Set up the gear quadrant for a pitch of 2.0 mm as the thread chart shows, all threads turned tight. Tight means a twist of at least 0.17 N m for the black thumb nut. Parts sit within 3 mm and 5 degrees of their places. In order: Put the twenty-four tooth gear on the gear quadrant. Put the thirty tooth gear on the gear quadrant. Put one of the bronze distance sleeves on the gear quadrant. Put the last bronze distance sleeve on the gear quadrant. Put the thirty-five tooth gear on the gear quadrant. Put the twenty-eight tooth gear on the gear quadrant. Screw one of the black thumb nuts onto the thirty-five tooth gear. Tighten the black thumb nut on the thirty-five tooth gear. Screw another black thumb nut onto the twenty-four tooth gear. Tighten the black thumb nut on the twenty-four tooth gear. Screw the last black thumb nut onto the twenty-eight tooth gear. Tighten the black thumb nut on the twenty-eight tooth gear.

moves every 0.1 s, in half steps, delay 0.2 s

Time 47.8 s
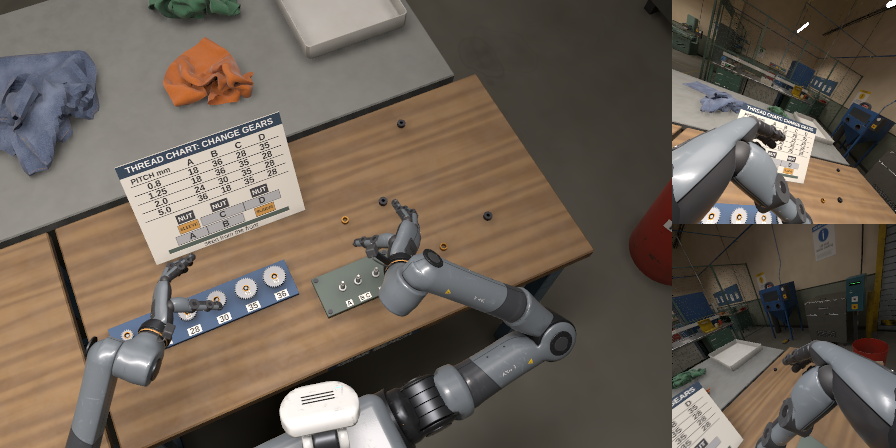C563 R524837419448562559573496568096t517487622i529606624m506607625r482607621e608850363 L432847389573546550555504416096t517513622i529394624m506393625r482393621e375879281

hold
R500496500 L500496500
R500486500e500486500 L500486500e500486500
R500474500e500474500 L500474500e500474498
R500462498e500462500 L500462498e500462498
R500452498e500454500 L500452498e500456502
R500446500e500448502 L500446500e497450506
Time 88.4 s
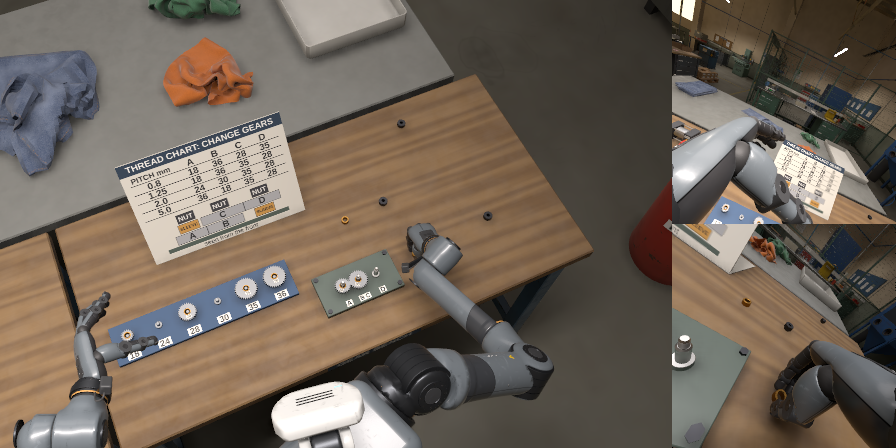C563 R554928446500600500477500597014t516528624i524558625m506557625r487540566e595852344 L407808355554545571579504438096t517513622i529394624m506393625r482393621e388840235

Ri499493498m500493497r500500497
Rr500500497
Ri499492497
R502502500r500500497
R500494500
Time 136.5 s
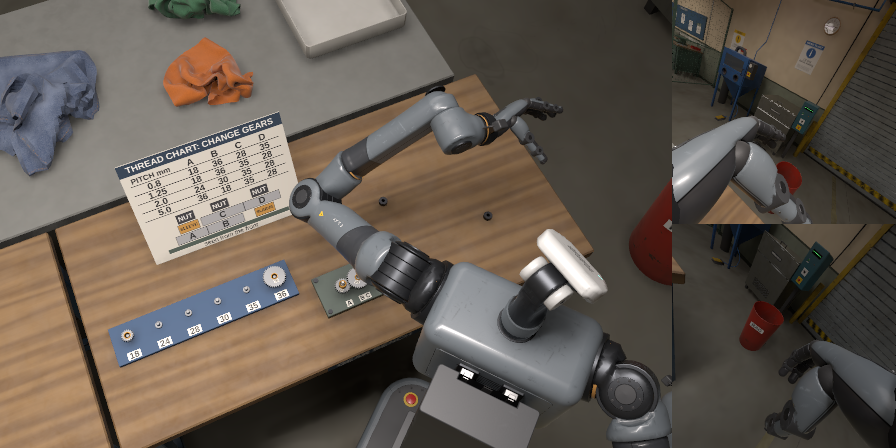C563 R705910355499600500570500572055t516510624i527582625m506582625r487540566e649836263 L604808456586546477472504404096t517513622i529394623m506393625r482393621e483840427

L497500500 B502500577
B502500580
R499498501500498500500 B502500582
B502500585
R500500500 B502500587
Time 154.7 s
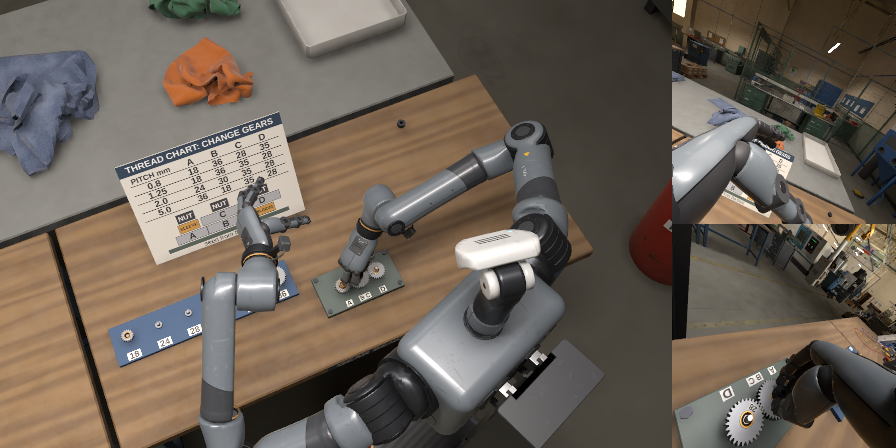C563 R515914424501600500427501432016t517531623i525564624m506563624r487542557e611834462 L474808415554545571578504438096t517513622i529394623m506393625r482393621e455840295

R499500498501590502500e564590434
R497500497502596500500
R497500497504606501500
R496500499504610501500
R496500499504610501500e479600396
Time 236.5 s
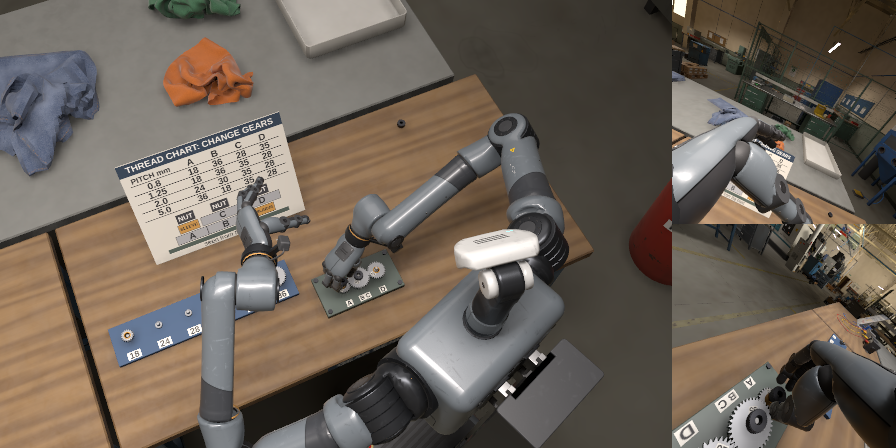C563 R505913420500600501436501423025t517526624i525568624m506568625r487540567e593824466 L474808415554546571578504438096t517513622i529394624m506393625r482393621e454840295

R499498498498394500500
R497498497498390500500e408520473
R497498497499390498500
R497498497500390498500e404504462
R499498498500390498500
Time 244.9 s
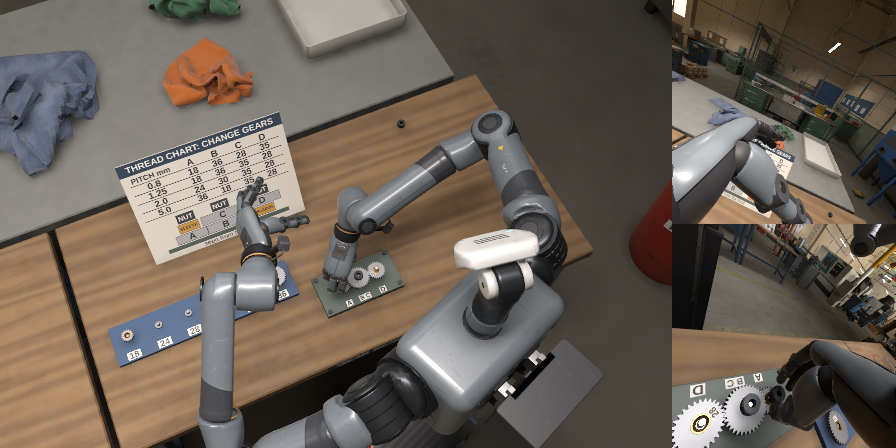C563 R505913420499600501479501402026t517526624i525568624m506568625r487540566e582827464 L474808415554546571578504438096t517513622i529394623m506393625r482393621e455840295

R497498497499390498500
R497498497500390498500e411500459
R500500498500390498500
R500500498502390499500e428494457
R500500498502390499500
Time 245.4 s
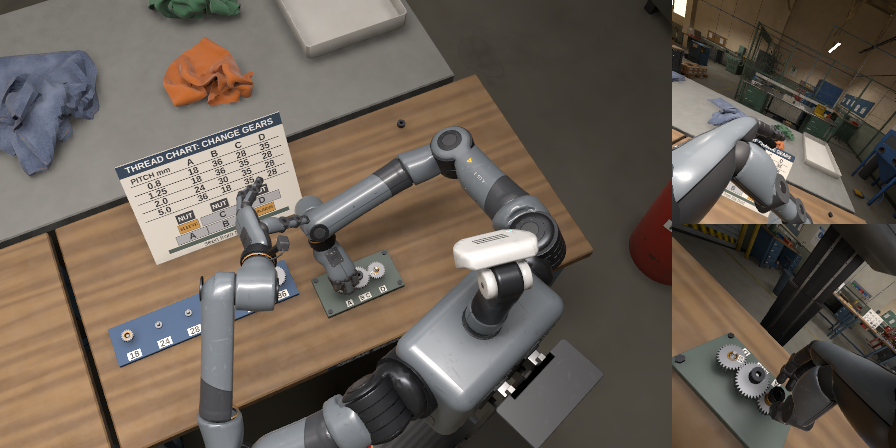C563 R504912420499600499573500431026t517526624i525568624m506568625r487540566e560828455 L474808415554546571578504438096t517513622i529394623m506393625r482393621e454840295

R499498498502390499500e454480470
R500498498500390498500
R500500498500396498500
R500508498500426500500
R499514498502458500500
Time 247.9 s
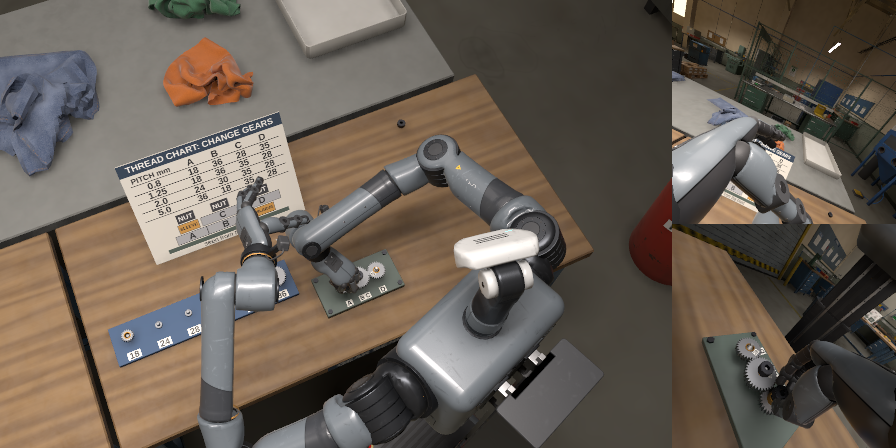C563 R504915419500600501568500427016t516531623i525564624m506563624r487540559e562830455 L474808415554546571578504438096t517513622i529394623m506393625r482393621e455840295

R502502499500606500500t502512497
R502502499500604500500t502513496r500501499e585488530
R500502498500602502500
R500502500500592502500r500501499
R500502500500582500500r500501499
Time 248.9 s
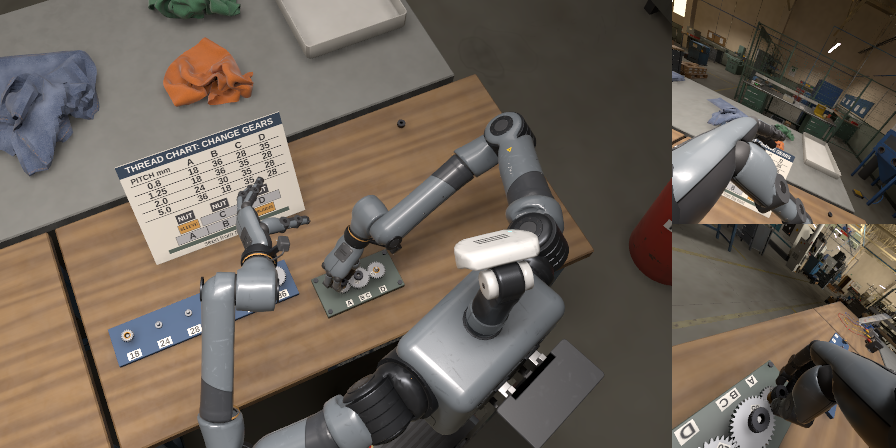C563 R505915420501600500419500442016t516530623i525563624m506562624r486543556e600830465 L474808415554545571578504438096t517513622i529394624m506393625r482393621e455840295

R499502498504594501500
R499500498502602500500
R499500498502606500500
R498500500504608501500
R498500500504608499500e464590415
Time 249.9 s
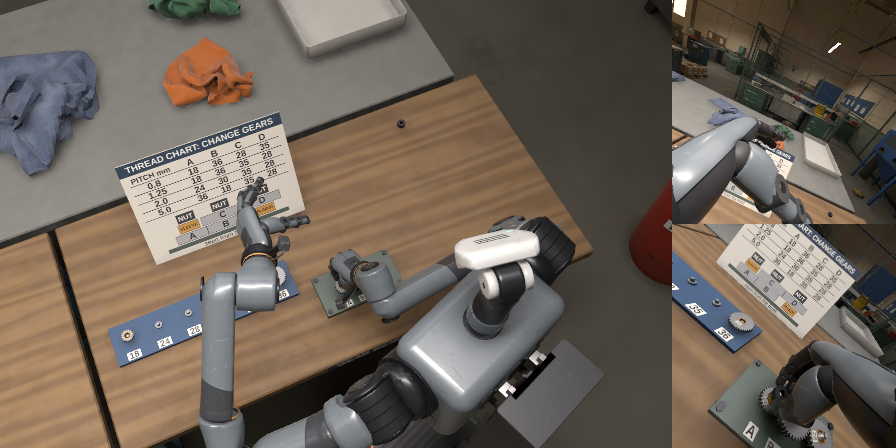C563 R505915419499600499468501595016t516531623i525563624m506562624r486543556e600878424 L474808415554546571578504438096t517513622i529394623m506393625r482393621e455840295

R500500500503518497500
hold
hold
Rt502509498i500496499m500497499
R500498500500496500500t500502500i500499500m500499500
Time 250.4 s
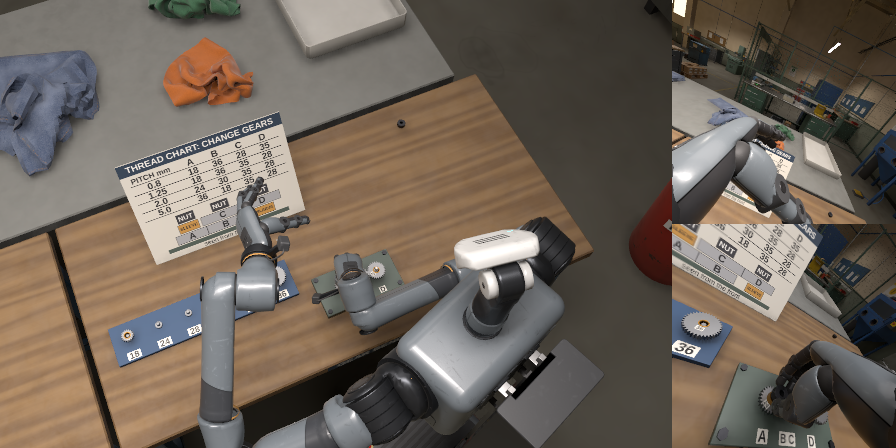C563 R505915419500600500492500600016t516531623i525564624m506562624r486543556e594881418 L474808415554546571578504438096t517513622i529394624m506393625r482393621e455840295

R500498500500488500500t500499500i500501500m500501500
R502496500500482500500t500499500i500502500m500502500
R502490500500474500500t500498500i500502500m500502500
R500484500498462500500t500498500i500502500m500503500
R500488500498440500500t500497500i500502500m500503500r500499502e541472560
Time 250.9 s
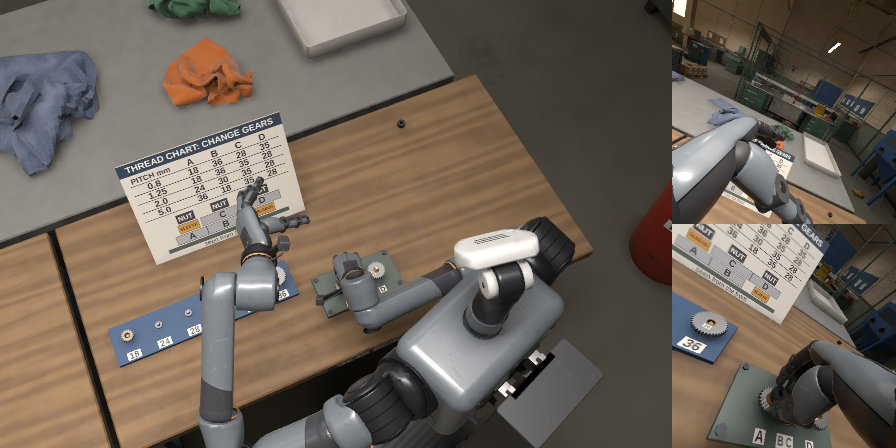C563 R505914419500600500479500598020t516528624i525566625m506564625r486543556e597880421 L474808415554546571578504438096t517513622i529394623m506393625r482393621e455840295

R502496500500418500500r500499505e556454580
R501502502500402500500t501499500r500497506
R501502502498394500500m500501500r500498506
R502500500498392500500r500499505e546414586
R502500499498390501500r500500504
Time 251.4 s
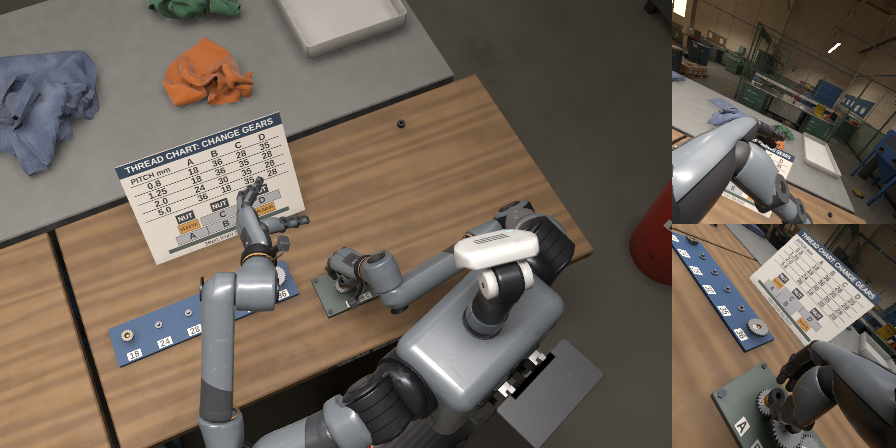C563 R505912420501600501417500555025t517526624i525568625m506567625r487540562e610867440 L474808415554546571578504438096t517513622i529394623m506393625r482393621e455840295

R500500500496390501500
R500500500496394499500
R499498504496406501500
R499498506496416501500
R499500506498422500500
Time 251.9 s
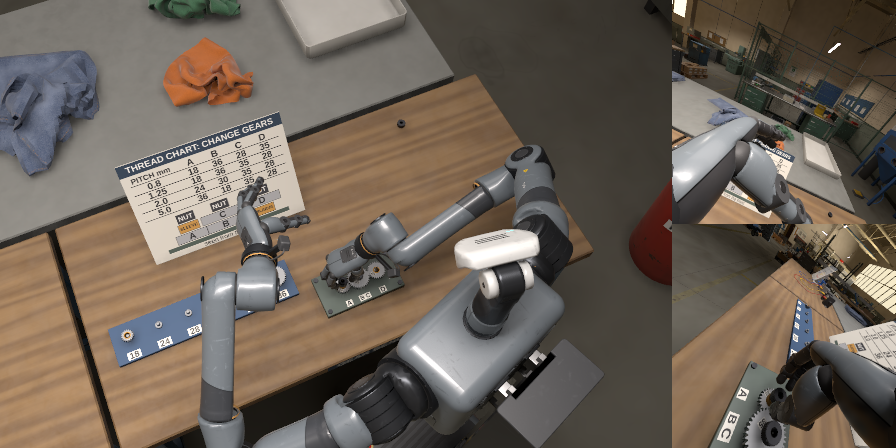C563 R505913419500600501408501461026t517526624i525568625m506568625r487540566e608840460 L474808415554546571578504438096t517513622i529394623m506393625r482393621e455840295

R499500504500424500500
R500498502498424500500
R500498500499416498500
R499498498499402498500
R497498497499392498500
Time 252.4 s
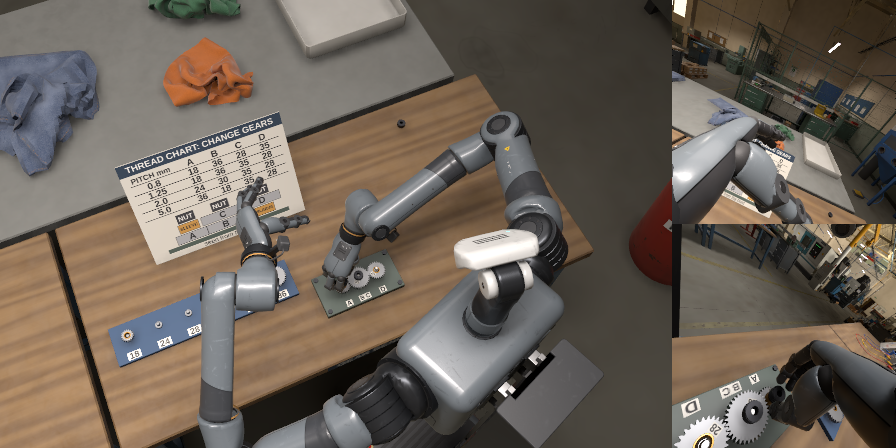C563 R505913420499600501450501413026t517526624i525568625m506568625r487540566e593826466 L474808415554546571578504438096t517513622i529394623m506393625r482393621e455840295

R497498497499390498500
R496498499499390498500e403506467
R499498498499390498500
R499498498500390498500
R499498498500390498500e424494458
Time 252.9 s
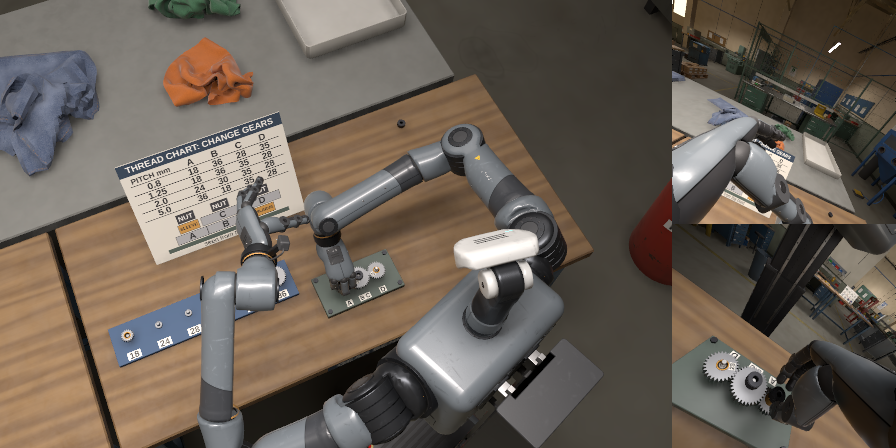C563 R505912420499600500554500416026t517526624i525568625m506568625r487540566e567830458 L474808415554546571578504438096t517513622i529394623m506393625r482393621e454840295

R499500498500390498500
R499500498502390499500
R500500498502390500500e455482472
R500498498502390500500
R500502498502406499500
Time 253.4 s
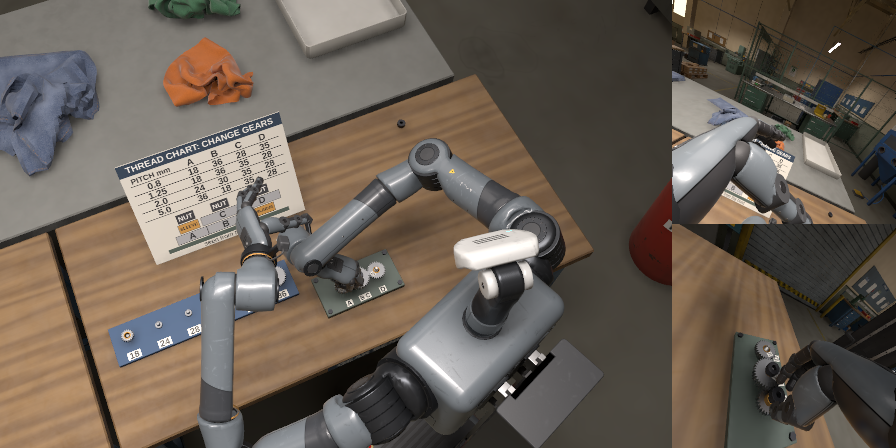C563 R504912419500600499600500491026t517526624i525568625m506568625r487540566e554829450 L474808415554546571578504438096t517513622i529394623m506393625r482393621e455840295

R500512498500436498500
R500516500500466500500
hold
hold
hold
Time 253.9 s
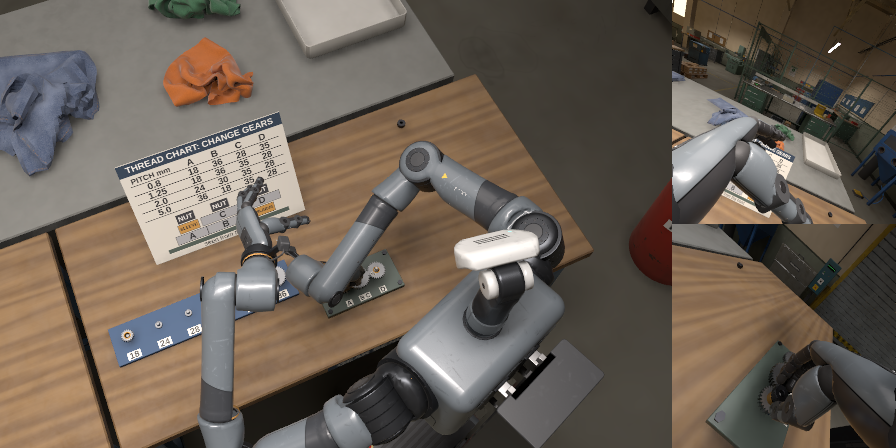C563 R504915419500600500586500551026t517526624i525568625m506568625r487540566e548826447 L474808415554546571578504438096t517513622i529394624m506393625r482393621e455840295

R500500500500502500500t500503500i500497500m500498500
R502502500500504500500t500506500i500495500m500495500
R502502500500506500500i500495500m500495500
R502500500500510500500t500505500i499495500m500495500
R500500500500518500500t500503499i500498499m500499499
R500500500500528500500t501508497i500496498m500498498r500500499
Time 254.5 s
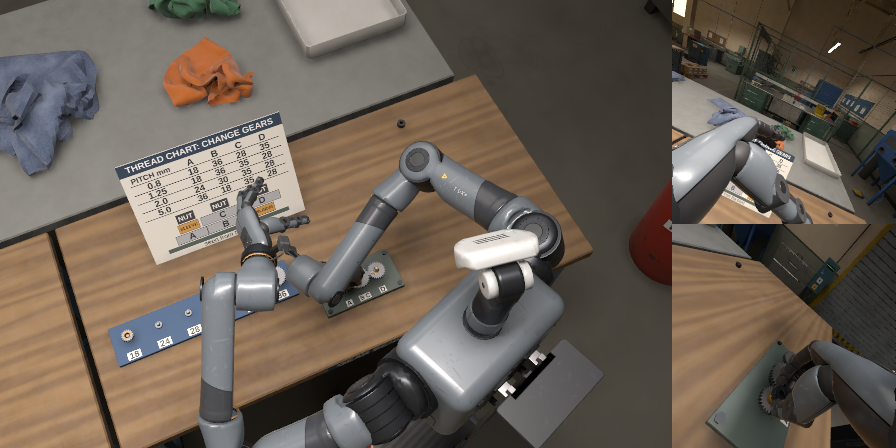C563 R504915419500600500587500549018t517530624i525565625m506564625r487540566e549826447 L474808415554546571578504438096t517513622i529394623m506393625r482393621e455840295

R500500500500544500500t502513496i500494498m500496498r500500497e502506500
R500500500502562500500t502513496m500495498
R500500500502584500500r500500497
R502500500500598500500i499493498m500495498r500500497
R502500500498604500500t502510497e543514527
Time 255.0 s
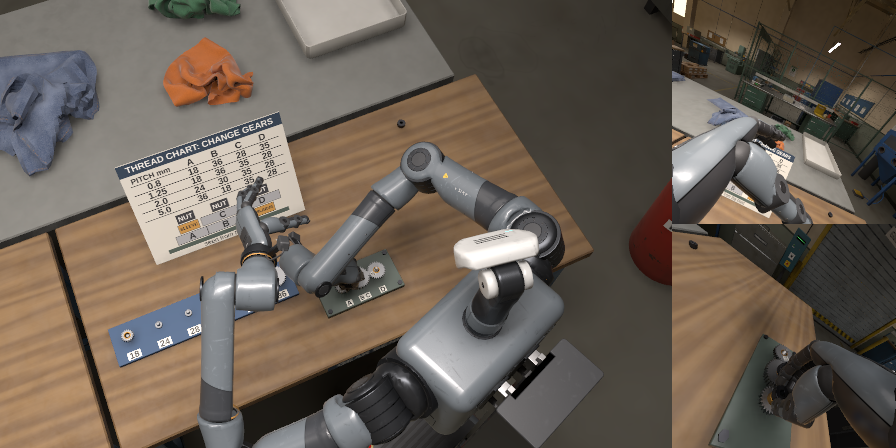C563 R504915419500600501600500508016t516531623i525564625m506563624r487540564e551829448 L474808415554545571578504438096t517513622i529394623m506393625r482393621e455840295

R502500500500604500500t502512497r500500497
R502500500500604500500
R502500499500606500500r500501497e573504539
R500500498500606500500
R500500498500604502500
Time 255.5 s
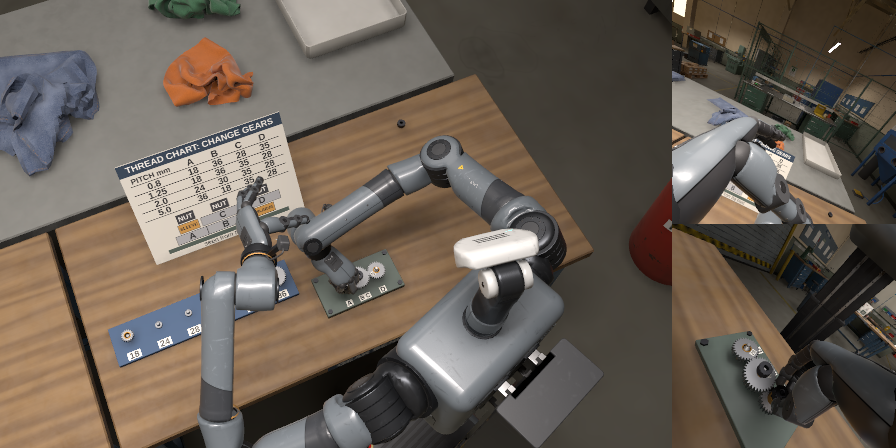C563 R505915419500600500570500429016t517531623i525564625m506563624r487540560e562832455 L474808415554546571578504438096t517513622i529394624m506393625r482393621e455840295

R502500499500604502500m500496499r500501499e589490531
R500500498500604500500
R500502500500598500500
R500502500500590500500r500501499
R500502500500582500500
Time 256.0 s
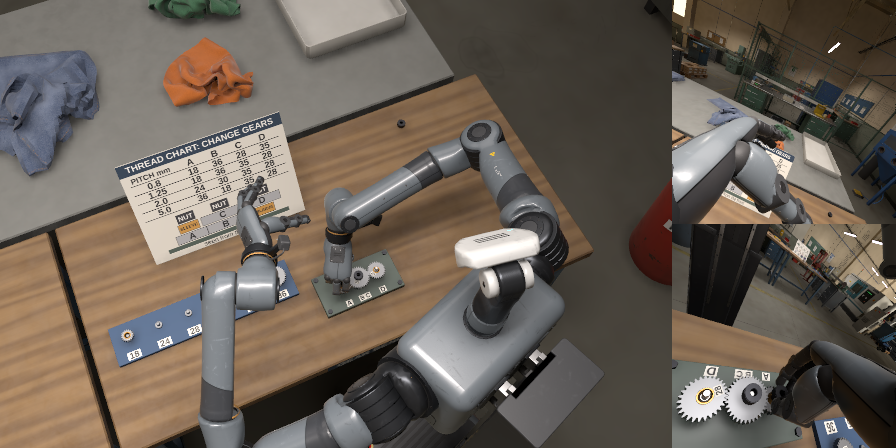C563 R505915420501600501479501402016t517531623i525563625m506563624r487542557e584830464 L474808416554546571578504438096t517513622i529394624m506393625r482393621e455840295

R500502498500578502500
R499502498500576502500
R499500496500580500500
R499502496502588500500
R499502498504598501500
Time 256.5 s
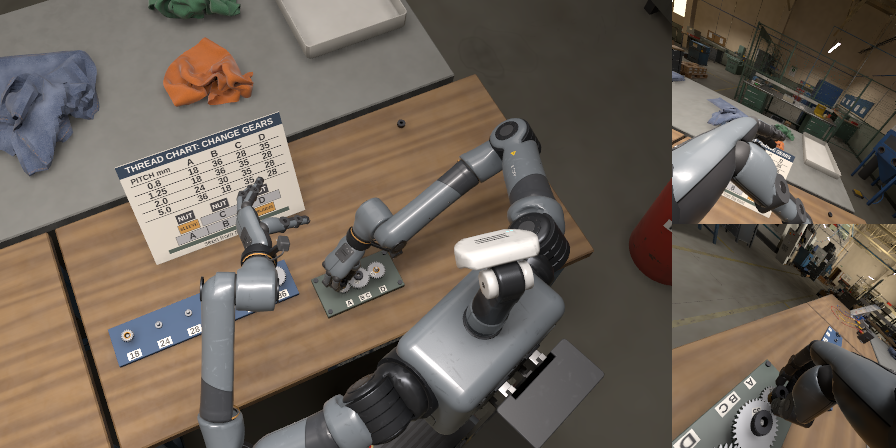C563 R505915420501600499413500451016t516531624i525563624m506563624r486543556e605837462 L474808416554546571578504438096t517513622i529394624m506393625r482393621e455840295

R498500500502604500500
R498500500502606500500
R498500501504608501500e478596416
R498500501504608499500
R498500501502608499500
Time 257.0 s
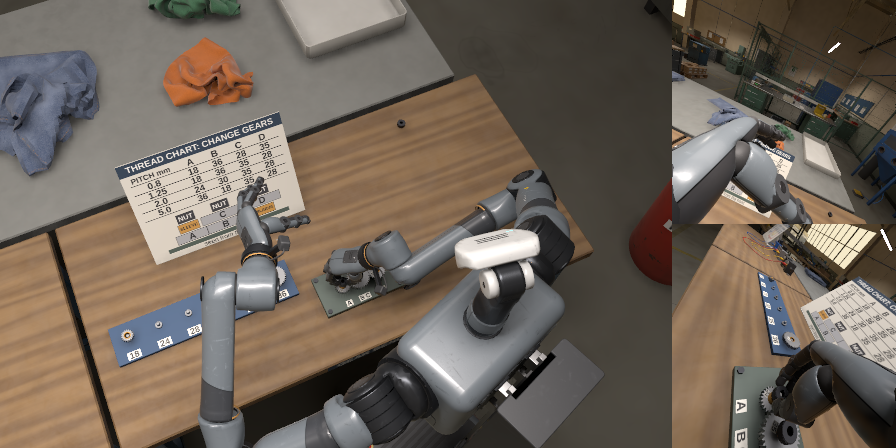C563 R505915419500600499408500540016t515531623i525563624m506563624r486543556e611865442 L474808415554546571578504438096t517513622i529394623m506393625r482393621e455840295

R500500502502608499500t506513496e428564408
R498500501503608497500
R500500500503584497500
R500500498500542498500
Rt505512497i500495499m500497499
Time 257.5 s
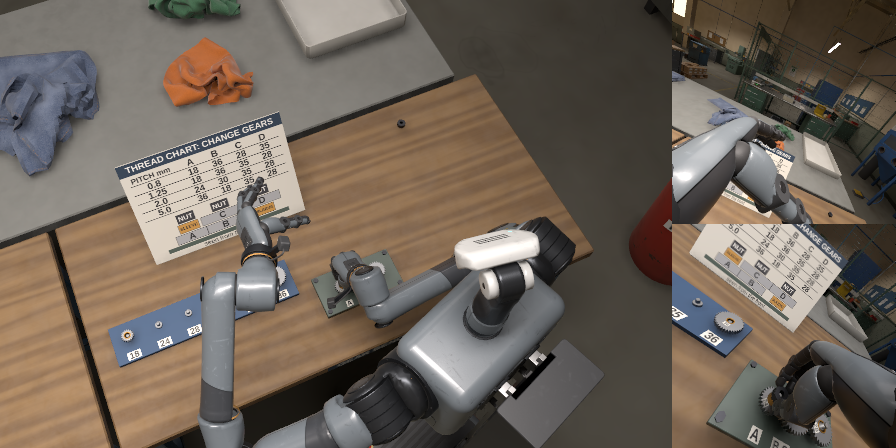C563 R505915420499600499474500597016t514530623i525563624m506562624r486543556e598879423 L474808415554546571578504438096t517513622i529394623m506393625r482393621e455840295

R502500500500502498500t504509498i500496499
Rt504511497m500496498
Rt504512497i499494498m500495498
Rt502506498i500497499m500498499
R500502500500498498500t499500500i500499500m500500501
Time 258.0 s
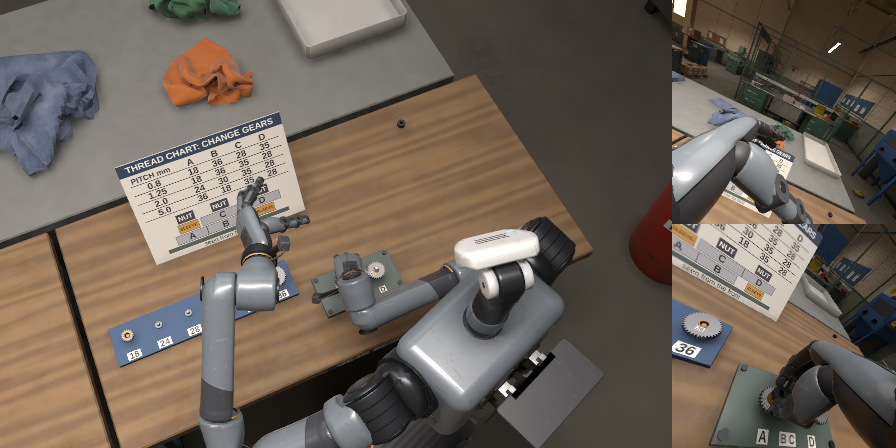C563 R505915419499600500492500600016t517531623i525563625m506563624r486543556e594881417 L474808415554546571578504438096t517513622i529394623m506393625r482393621e455840295

R500502500500492500500t500499500i500501500m500501500
R500500500500486500500t500498500i500502500m500502500
R500502500500472500500t501498500i500503500m500503500e521490532
R500504500500450500500t500497500i500503500m500503500
R502504500498434500500t500498500
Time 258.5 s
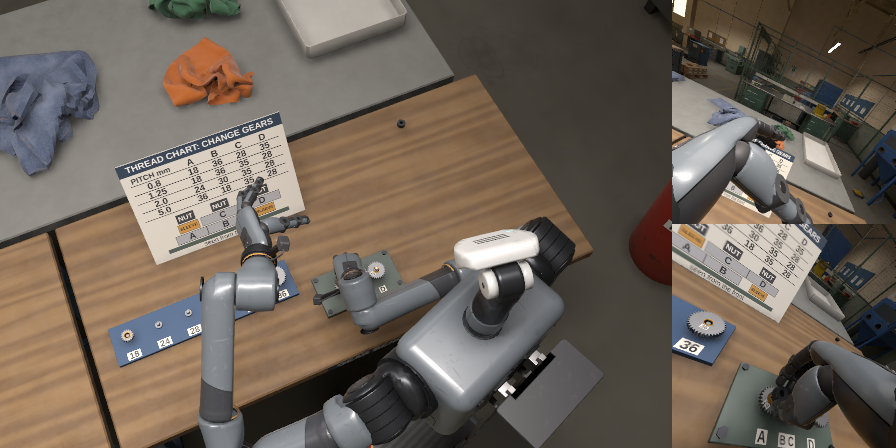C563 R505915419500600500484500599020t516529623i525565625m506565625r486543556e596880421 L474808415554546571578504438096t517513622i529394623m506393625r482393621e455840295

R502502500498426500500r500499504e553460567
R502500500500422502500r500499505
R502500500498422501500t501499500r500499505
R500500500498422501500r500499505e539442566
R500498500498422501500r500499505
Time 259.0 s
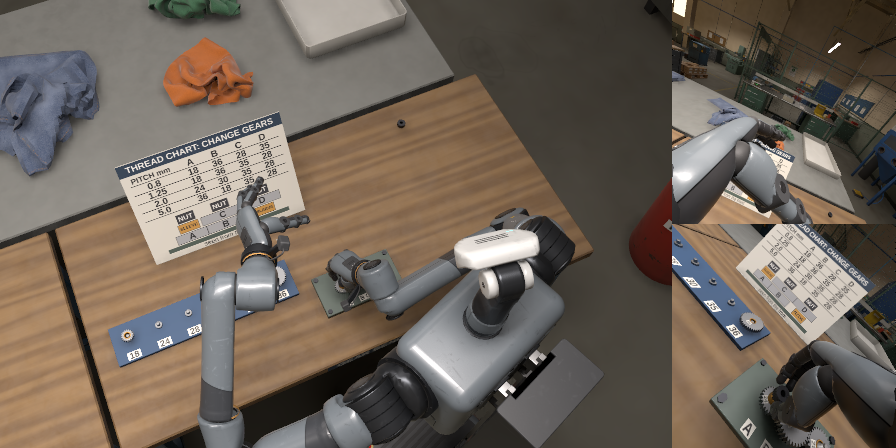C563 R505916419500600501428500569025t516526623i525567625m506567625r487542560e609869438 L474808415554546571578504438096t517513622i529394623m506393625r482393621e455840295

R502498500498440501500r500499504
R500498502498470501500
Rr500500501
R500498500500500500500
hold
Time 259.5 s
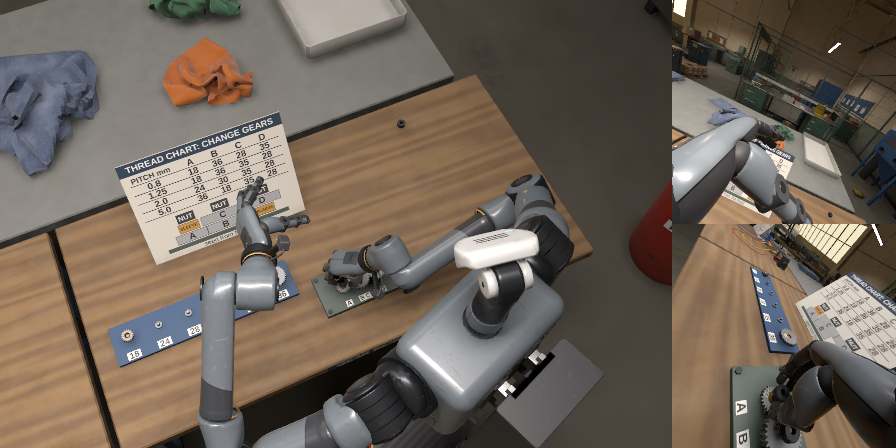C563 R505916420500600500404500526025t517526623i525567625m506567625r487540566e613859447 L474808416554546571578504438096t517513622i529394623m506393625r482393621e455840295

hold
Rt500504500i500495500m500495500
R500502500500502500500
Rt500504500i500495500m500495500
Rt500499500i500499500m500495500
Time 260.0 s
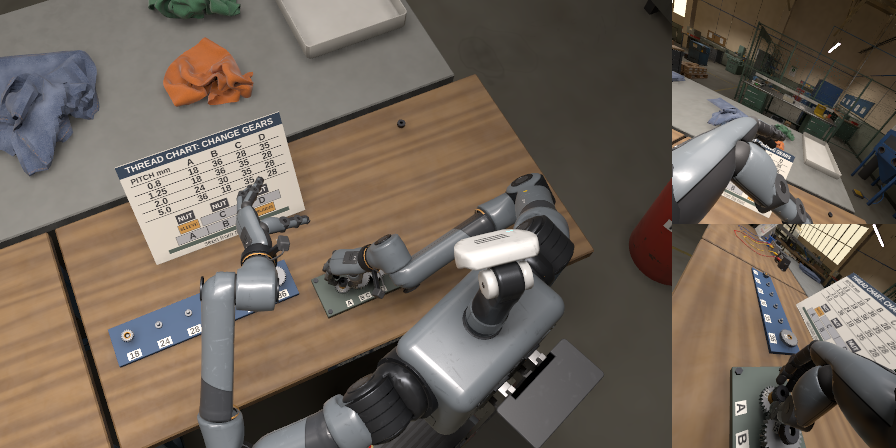C563 R505916420500600500404500527021t517527623i525565625m506565625r487540566e613859447 L474808415554546571578504438096t517513622i529394623m506393625r482393621e455840295

R500500500500502500500t500504499i500497499m500498499
Rt501515496i499492498m500493497r500500498
R500500498500502500500t502520494i499490497m500492496r500500497
R500498498500506500500
R500498500500510500500t502520494i499489496m500490496r500500497
R500498500500516500500r500500497
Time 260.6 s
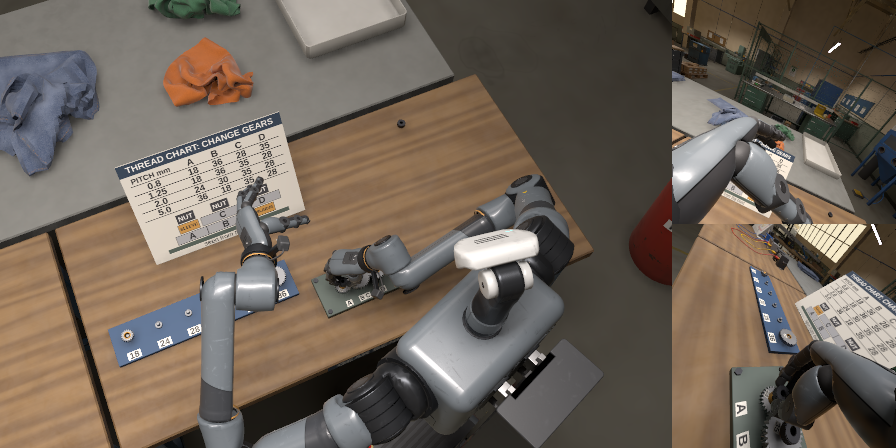C563 R505916420500600500404500529015t517530623i525562625m506562624r487540564e613861446 L474808415554546571578504438096t517513622i529394624m506393625r482393621e455840295

R500500500500526500500t503520493i499488496
R500500502500536500500t504521493r500500497
R501498502502540500500m500489495e484528473
R501498502502540499500t506525491i499488496m500488494r500501497
R501498502500538498500t507527489i499487495m500486493
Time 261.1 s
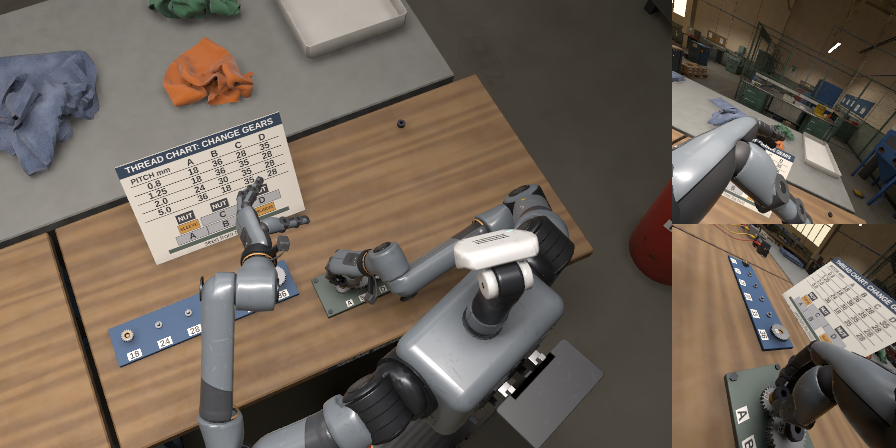C563 R505916419500600499414500551015t514530623i525561624m506562625r487540560e611867441 L474808415554546571578504438096t517513622i529394623m506393625r482393621e455840295

R503498503500540500500r500501498
R505498503502540500500m500486494r500501499
R505498503502540500500t508527490r500501499
R503498503500540498500e474520471
R503498503500540498500
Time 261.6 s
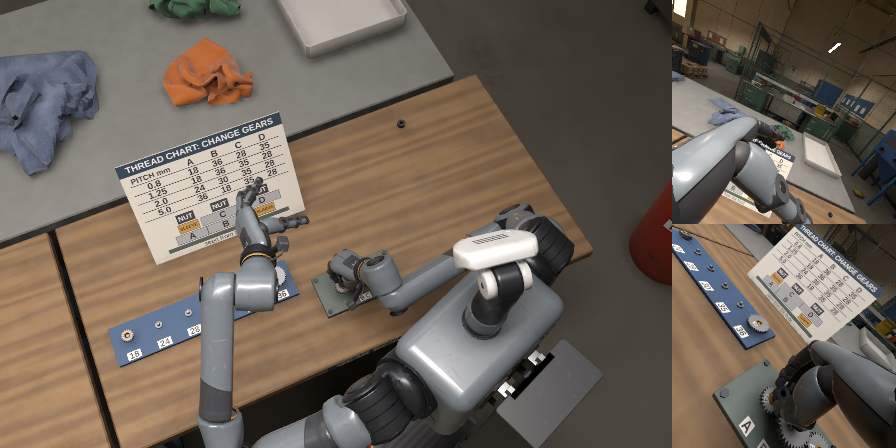C563 R505916420500600500437500578014t513531623i525562624m506561624r487542557e606874432 L474808415554545571578504438096t517513622i529394623m506393625r482393621e455840295

R500498498500540500500t509526490i499484495m500491496
R499498498500538500500
R499498498500532500500
R499498498500524500500t510525491m500495497
R495498497500514500500t510523492m500498499
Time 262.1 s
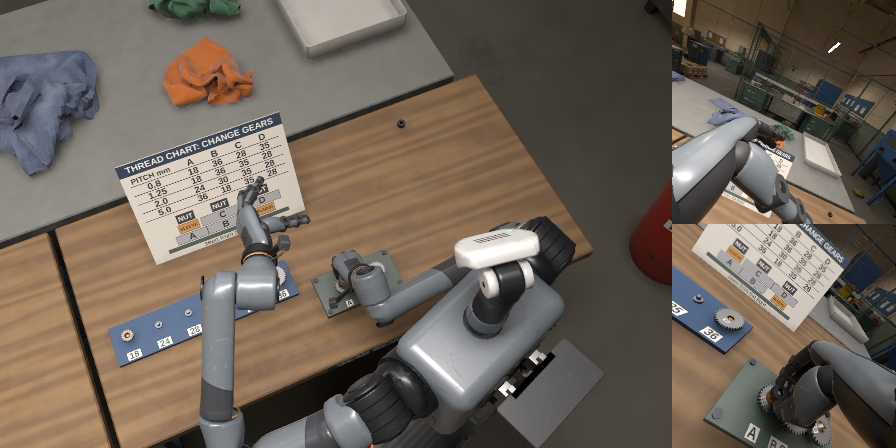C563 R506916420500600500468500595012t513531623i525563625m506556623r486542557e600879423 L474808416554546571578504438096t517513622i529394623m506393625r482393621e455840295

L498500500
Rt510521492m500499500
Rm500499500
R492498498500498500500t508516495i499487496
R490498498500496500500t503505499i500496499m500499500
R489498495500494500500t500499500i500501500m500500499
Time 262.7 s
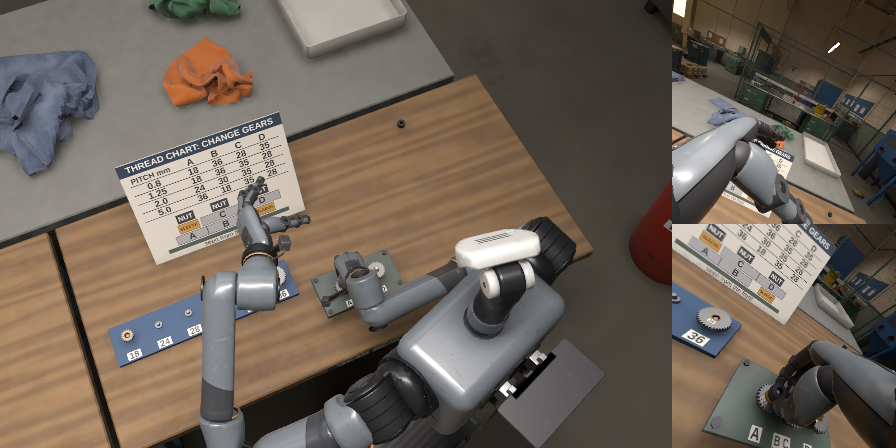C563 R506916420500600500477500597011t514532623i525564625m506555622r486542557e598880421 L475808415554546571578504438096t517513622i529394623m506393625r482393621e455840295

R489498495500488502500i500501500m500501500
R491500496500480502500t501499500i500502500m500502500
R491498496498460501500t501499500i500502500m500503500e523480541
R491498496498438500500t501495500i500505500m500509501r500499502e536468561
R491498496498422501500t502495500i500503499m500513502r500499505e545456569
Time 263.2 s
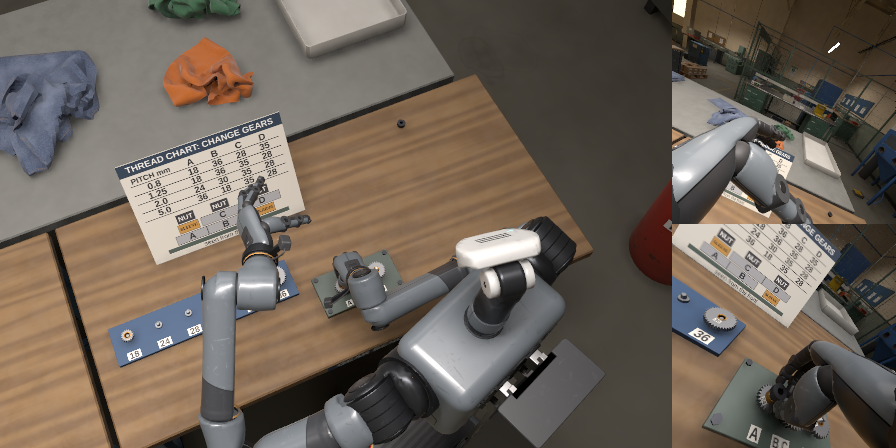C563 R506916420500600501466500594015t513530623i525566626m506556622r486542557e601877426 L475808415554546571578504438096t517513622i529394623m506393625r482393621e455840295

R495500497498414501500t502497500i500501499m500512502r500498506e548446572
R500500498500412500500i500499499r500499506
R504498499500418502500t501501501m500501501r500499505
R504500499498450501500i500499500m500498500
R504500501r500500502 L502500500
